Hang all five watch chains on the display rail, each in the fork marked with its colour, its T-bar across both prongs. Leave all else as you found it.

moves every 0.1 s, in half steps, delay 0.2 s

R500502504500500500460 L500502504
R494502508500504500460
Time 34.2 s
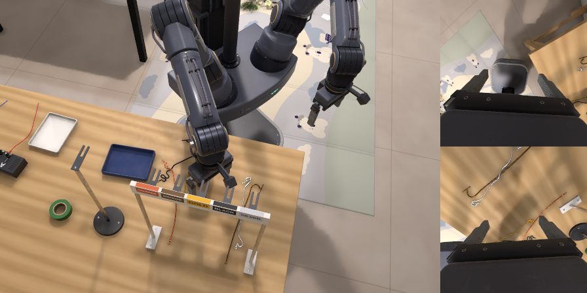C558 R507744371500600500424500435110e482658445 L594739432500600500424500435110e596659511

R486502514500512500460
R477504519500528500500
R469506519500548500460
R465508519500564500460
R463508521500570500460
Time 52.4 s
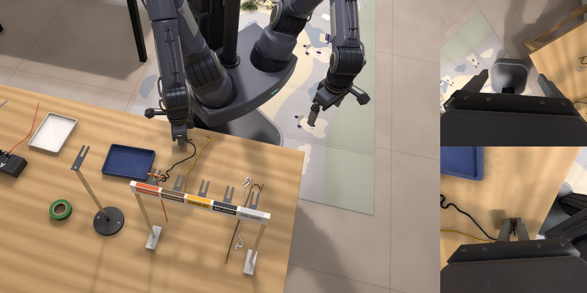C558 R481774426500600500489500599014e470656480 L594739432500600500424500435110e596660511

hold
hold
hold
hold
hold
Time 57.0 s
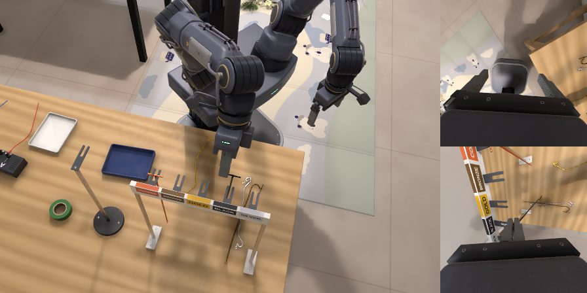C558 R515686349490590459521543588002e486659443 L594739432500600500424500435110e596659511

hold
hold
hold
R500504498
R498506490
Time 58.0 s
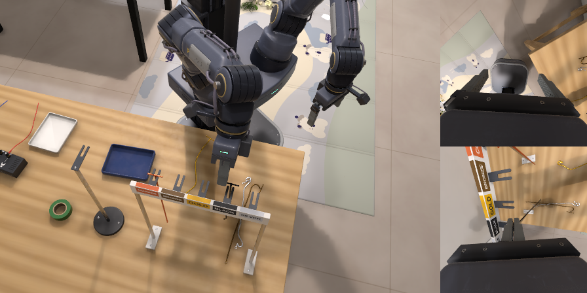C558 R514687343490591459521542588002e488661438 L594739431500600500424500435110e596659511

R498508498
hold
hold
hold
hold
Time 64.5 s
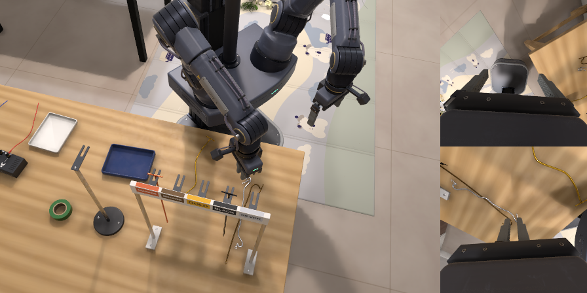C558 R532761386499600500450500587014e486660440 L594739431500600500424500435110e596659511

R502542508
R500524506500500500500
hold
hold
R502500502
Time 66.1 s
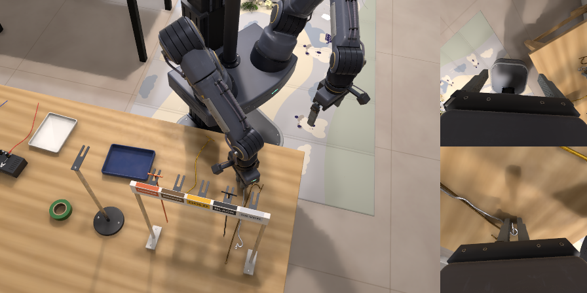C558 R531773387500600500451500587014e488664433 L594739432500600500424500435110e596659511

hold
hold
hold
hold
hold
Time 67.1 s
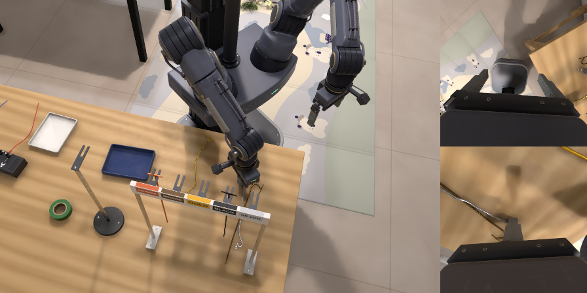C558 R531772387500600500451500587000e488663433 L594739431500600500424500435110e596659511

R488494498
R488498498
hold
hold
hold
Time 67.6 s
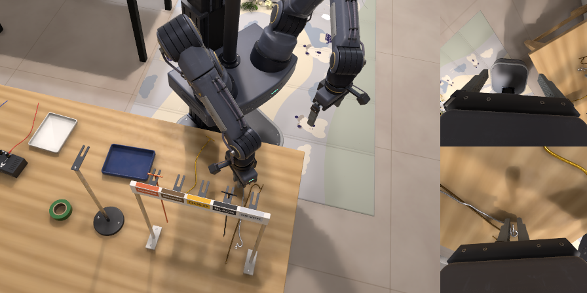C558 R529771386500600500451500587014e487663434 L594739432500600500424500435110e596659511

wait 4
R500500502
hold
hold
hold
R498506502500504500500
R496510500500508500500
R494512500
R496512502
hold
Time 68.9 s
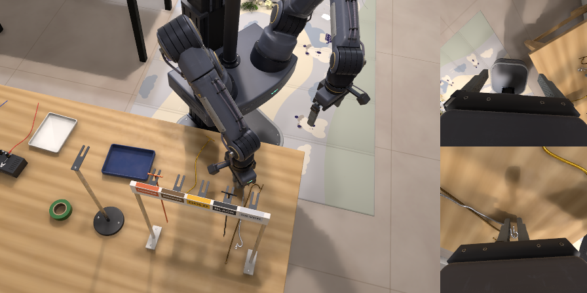C558 R528772385500600500454500589014e487663434 L594739432500600500424500435110e596659511

R502504504
R506502506
R508500508
R510500508
R512500508
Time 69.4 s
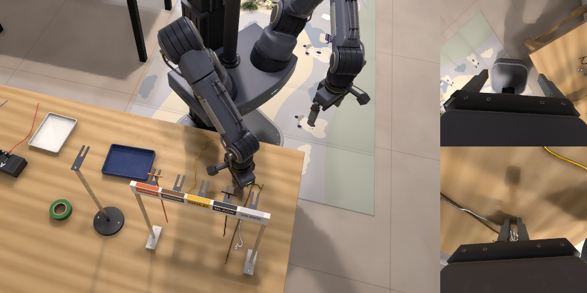C558 R529773386500600500454500589014e488664433 L594739432500600500424500435110e596659511

R512502508500502500500
R508500508
R504500506
hold
hold
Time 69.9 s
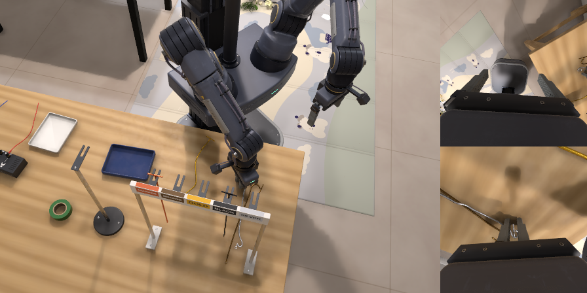C558 R531773387500600500455500589014e489664433 L594739432500600500424500435110e596659511

R504502504
R506502506500500500486
hold
hold
hold
hold
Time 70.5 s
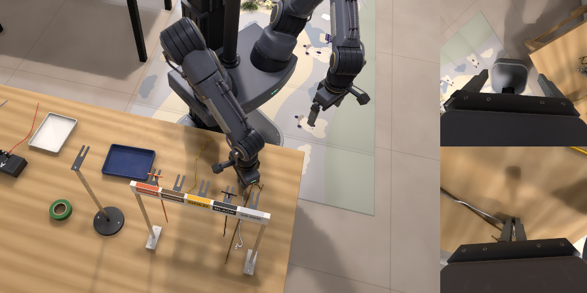C558 R532774387500600500455500589003e489664432 L594739432500600500424500435110e596659511

hold
R500488502
R500472502
R500442496496506500500
R500416490494514500500
R502398484490520502500
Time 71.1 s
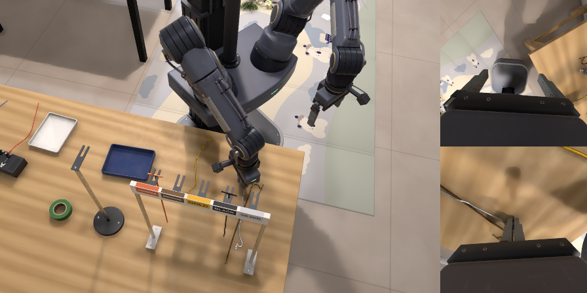C558 R532770387500600500455500589002e487662436 L594739432500600500424500435110e596659511

R501398478486522502500
R501396468482524503500
R499400464480526503500
R499402460480526503500
R501404458480526501500
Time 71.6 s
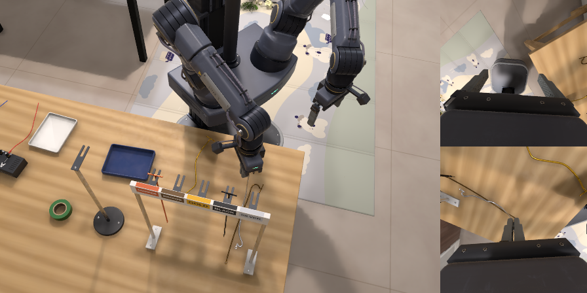C558 R532741379497599487475512596002e483658446 L594739432500600500424500435110e596659511

R501402454478526499500
R499406452478526499500
R499406450478526499500
R498408448480524499500
R496408446480524497500
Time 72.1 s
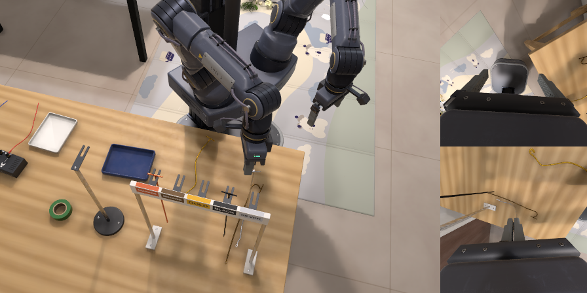C558 R532718368494596472496528596002e484657447 L594739432500600500424500435110e596659511

R494414448480524495500
R493424452486520494500
R493432456492516494500
R493444460496510496500
R493456468498506498500
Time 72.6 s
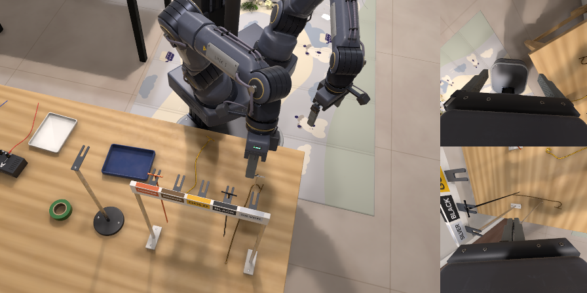C558 R530695354491591459517542589002e490659442 L594739432500600500424500435110e596659511

R495470480
R496480488e529526453
R498490496
R498496500
hold
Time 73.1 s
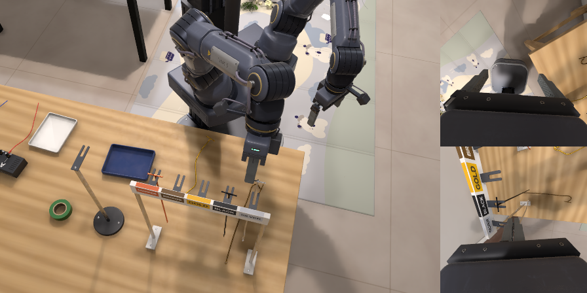C558 R529686346491591459521542588002e495661436 L594739432500600500424500435110e596659511

hold
hold
hold
hold
R500502508
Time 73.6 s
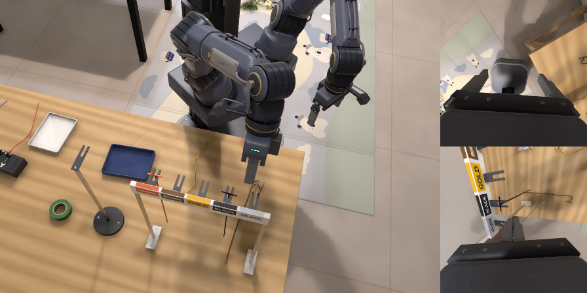C558 R529686346491591459521542588002e496662435 L594739432500600500424500435110e596659511

hold
hold
hold
hold
hold
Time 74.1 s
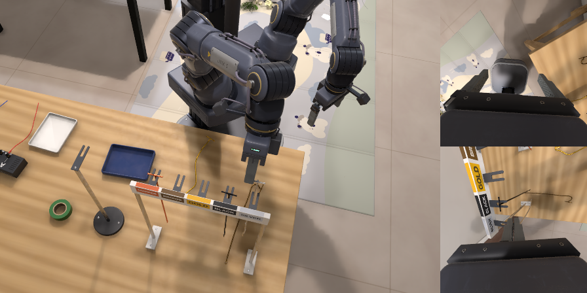C558 R529686346491591459521542588002e495661436 L594739432500600500424500435110e596659511

hold
hold
hold
hold
hold
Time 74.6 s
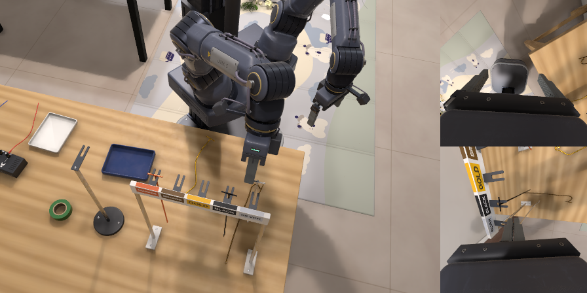C558 R529686346491591459521542588002e495661436 L594739432500600500424500435110e596659511

hold
hold
hold
hold
hold
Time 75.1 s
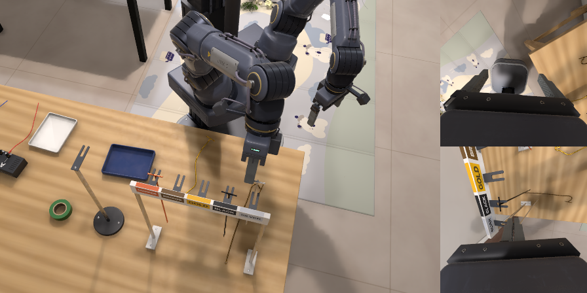C558 R529686346491591459521542588002e495661436 L594739432500600500424500435110e596659511

hold
hold
hold
hold
hold
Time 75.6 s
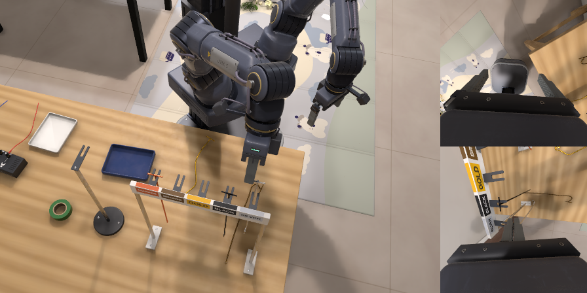C558 R529686346491591459521542588002e495661436 L594739432500600500424500435110e596659511

hold
hold
hold
hold
hold
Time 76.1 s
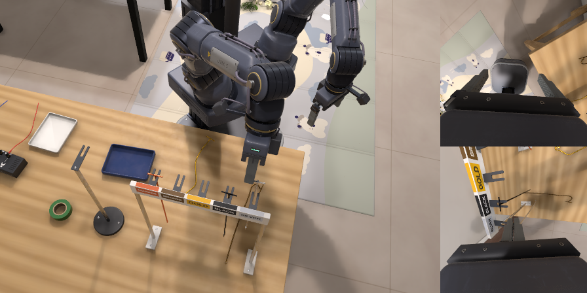C558 R529686346491591459521542588002e495661436 L594739432500600500424500435110e596659511

hold
hold
hold
hold
hold
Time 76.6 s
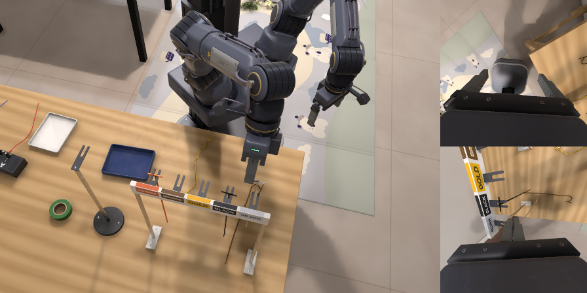C558 R529686346491591459521542588002e495661436 L594739432500600500424500435110e596659511

R500504500
R500506494
R498506486
R495506480
R495506478
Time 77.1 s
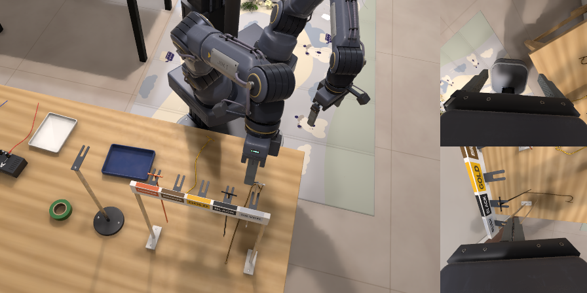C558 R529686344491591459521542588002e496662434 L594739432500600500424500435110e596659511

R495506480
R494508484
R494512488
R496510494
R498508500
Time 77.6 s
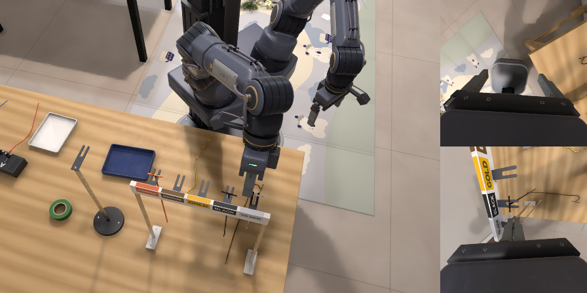C558 R527688337491591459521542588002e499665429 L594739432500600500424500435110e596659511

hold
hold
hold
hold
R500502508500500500512
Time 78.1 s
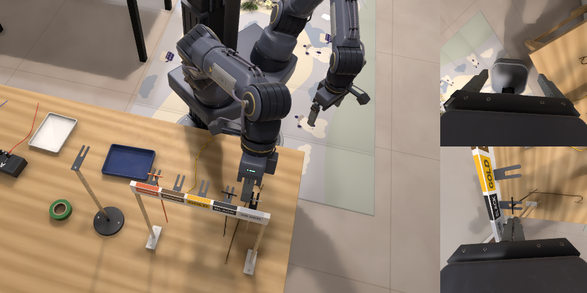C558 R527689336491591459521542588002e499665429 L594739432500600500424500435110e596659511

hold
hold
hold
hold
hold
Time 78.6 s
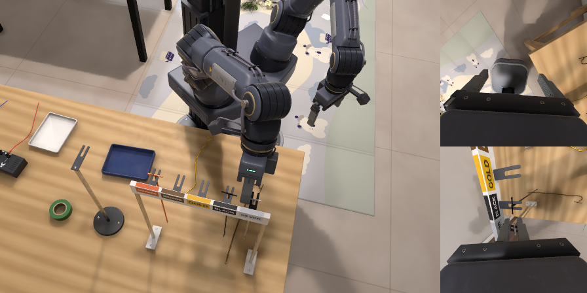C558 R527689336491591459521542588014e499665429 L594739432500600500424500435110e596659511

hold
hold
hold
hold
hold
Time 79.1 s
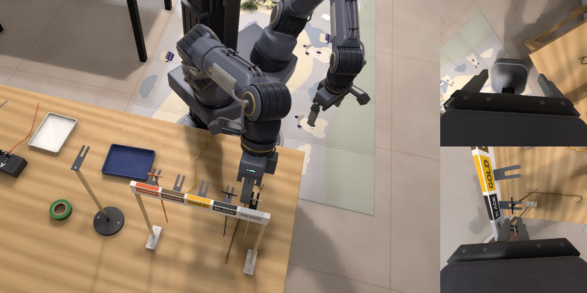C558 R527689336491591459521542588014e499665429 L594739432500600500424500435110e596659511

R500492514
R501480524
R508476554500496502500
R516486584502490504500
R523526591506476510500
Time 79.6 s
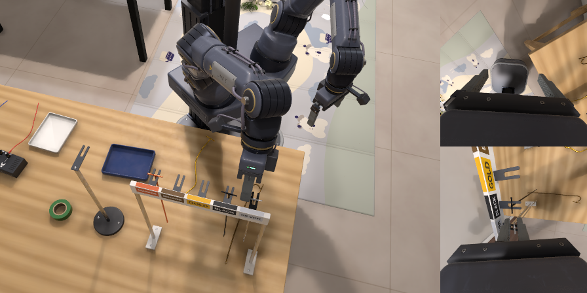C558 R527686339491591459520542588014e498664432 L594739431500600500424500435110e596659511

R524568579512460514500
R526596563520450515500
R526604555524448515500
R525606549524448513500
R523608547522448511500
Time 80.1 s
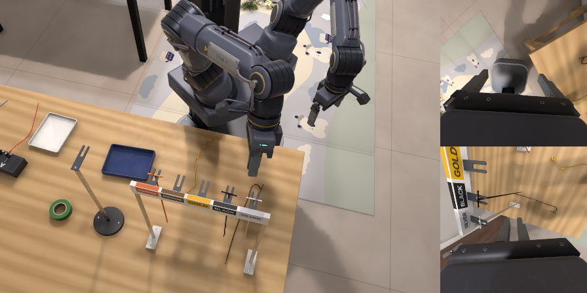C558 R533699358493594466488533594014e489659442 L594739432500600500424500435110e596659511

R523610543522448509500
R525608539520448507500
R525610539520448505500
R523606537520450503500e515524450
R523610535520448501500e516530442
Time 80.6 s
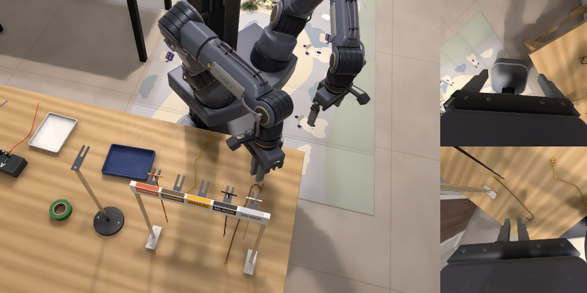C558 R539727368495598481443513581014e488660440 L594739432500600500424500435110e596659511

R523612533520448499500
R521608529516454498500
R519602525514460498500
R513586518508474498500
R506568512
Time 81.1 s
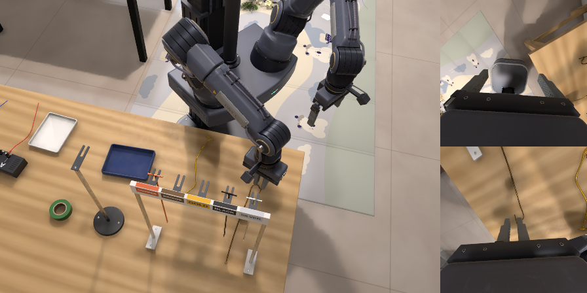C558 R545758377500600498412500547014e492666429 L594739432500600500424500435110e596659511

R502542508500498500500
R500522506
R500510504
hold
hold
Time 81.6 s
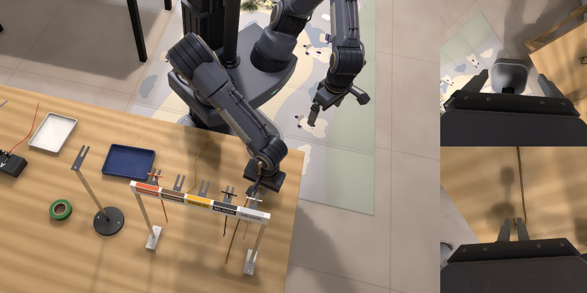C558 R546769378500600500409500542014e494669425 L594739432500600500424500435110e596659511

hold
hold
hold
R500498502
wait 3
R500506502
R498514502
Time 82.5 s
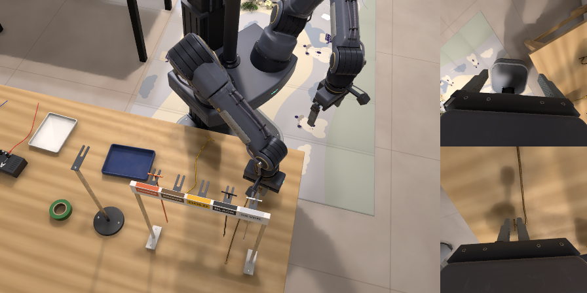C558 R546769378500600500410500543014e494669425 L594739432500600500424500435110e596659511

R498522502
R498524504
R500520504
R500510502
R500504502
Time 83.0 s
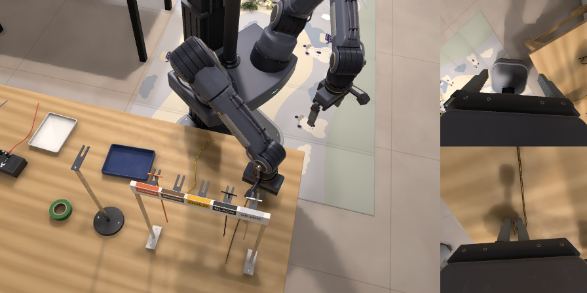C558 R545773377500600500410500543014e495670423 L594739432500600500424500435110e596659511

hold
R500502504500500500486
hold
hold
hold
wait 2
